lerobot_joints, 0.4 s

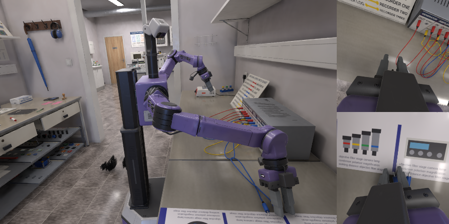R joints 132 84 34 77 -84 -84 101, 452 -707 18, 7 -42 -91, -99 -17 0, 26. L joints 147 45 62 128 -49 -88 101, 428 130 223, 43 1 -90, 0 -100 -1, 26. Torso joints 626. Base. Camera 126 -1136 486, 0 95 -31, 100 -2 -6
{"right_j1.pos": 132.3, "right_j2.pos": 84.4, "right_j3.pos": 34.4, "right_j4.pos": 76.9, "right_j5.pos": -83.9, "right_j6.pos": -83.9, "right_j7.pos": 101.2, "right_grip.pos": 27, "left_j1.pos": 147.5, "left_j2.pos": 45.4, "left_j3.pos": 62.0, "left_j4.pos": 128.0, "left_j5.pos": -48.6, "left_j6.pos": -88.2, "left_j7.pos": 100.6, "left_grip.pos": 28, "t1.pos": 626.1, "forward.pos": 0.0, "left.pos": 0.0, "turn_left.pos": 0.0}

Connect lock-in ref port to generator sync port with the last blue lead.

{"right_j1.pos": 134.7, "right_j2.pos": 87.7, "right_j3.pos": 34.9, "right_j4.pos": 83.7, "right_j5.pos": -86.2, "right_j6.pos": -88.9, "right_j7.pos": 107.0, "right_grip.pos": 27, "left_j1.pos": 147.5, "left_j2.pos": 45.4, "left_j3.pos": 62.0, "left_j4.pos": 128.0, "left_j5.pos": -48.6, "left_j6.pos": -88.2, "left_j7.pos": 100.6, "left_grip.pos": 28, "t1.pos": 626.1, "forward.pos": 0.2, "left.pos": 0.0, "turn_left.pos": 0.0}
